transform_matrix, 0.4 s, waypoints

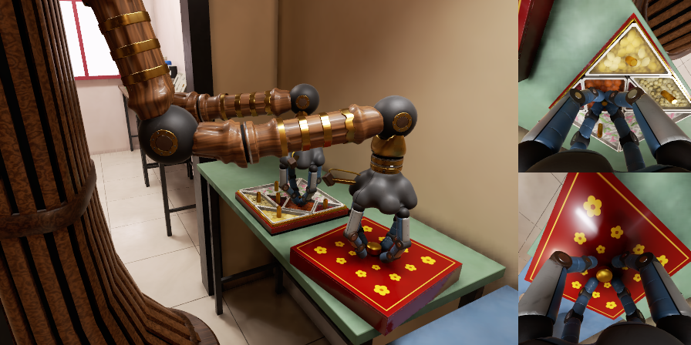R 586 -359 64, -1 0 -100, 99 15 -1, 45, tips 0 -32 179, 32 0 179, 0 32 179, -32 0 179. L 543 -70 57, 1 0 -100, -99 -14 -1, 6, tips 0 13 178, 13 0 178, 0 -13 178, -13 0 178. Camera 164 -877 476, 28 89 -36, 95 -30 0
right matrix: -0.151 0.988 -0.008 0.586 0.989 0.151 0.003 -0.359 0.004 -0.007 -1.000 0.064; gripper: 0.045; thumb: 0.000 -0.032 0.179; index: 0.032 0.000 0.179; middle: 0.000 0.032 0.179; ring: -0.032 0.000 0.179
left matrix: 0.137 -0.990 0.009 0.543 -0.991 -0.137 -0.005 -0.070 0.006 -0.008 -1.000 0.057; gripper: 0.006; thumb: 0.000 0.013 0.178; index: 0.013 0.000 0.178; middle: 0.000 -0.013 0.178; ring: -0.013 0.000 0.178

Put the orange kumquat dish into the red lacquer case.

right matrix: -0.151 0.988 -0.007 0.587 0.988 0.151 0.003 -0.359 0.004 -0.006 -1.000 0.063; gripper: 0.043; thumb: 0.000 -0.030 0.179; index: 0.030 0.000 0.179; middle: 0.000 0.030 0.179; ring: -0.030 0.000 0.179
left matrix: 0.137 -0.990 0.010 0.542 -0.991 -0.137 -0.005 -0.071 0.006 -0.009 -1.000 0.052; gripper: 0.000; thumb: 0.000 -0.004 0.167; index: -0.013 0.001 0.160; middle: 0.000 0.012 0.160; ring: 0.013 0.000 0.160
